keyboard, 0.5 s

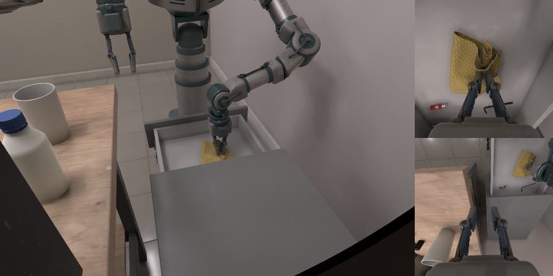R -221 266 655, 3 99 -15, 97 0 24, 30. L 28 626 740, 1 100 -1, 97 -1 24, 7. Camera 1139, -2 61 79, 100 3 0

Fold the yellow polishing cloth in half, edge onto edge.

L> r30 w2 i2 l8 x2
